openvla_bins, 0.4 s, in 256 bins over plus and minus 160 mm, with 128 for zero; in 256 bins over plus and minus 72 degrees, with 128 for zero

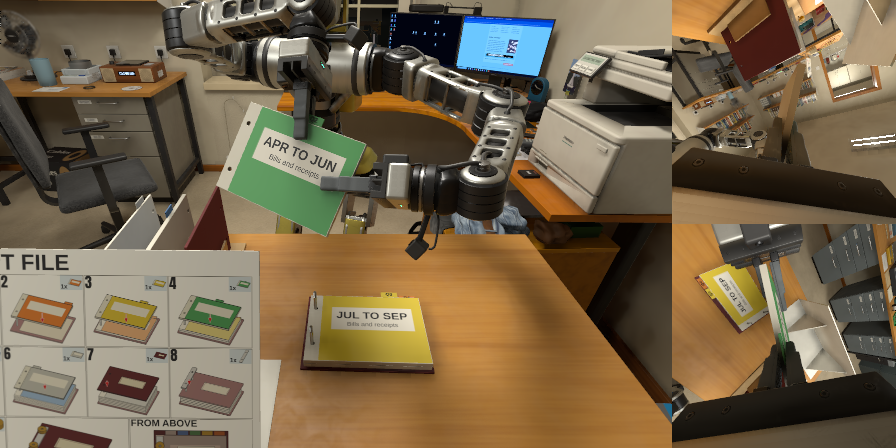R -51 -140 558, -6 100 -6, -29 -8 -95, 8. L -8 -58 538, -95 -8 30, -29 -8 -95, 8. Base. Camera 1327, 1 -84 -55

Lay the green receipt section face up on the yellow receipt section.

127 128 128 128 128 128 55 128 128 128 128 128 128 0 128 128 128
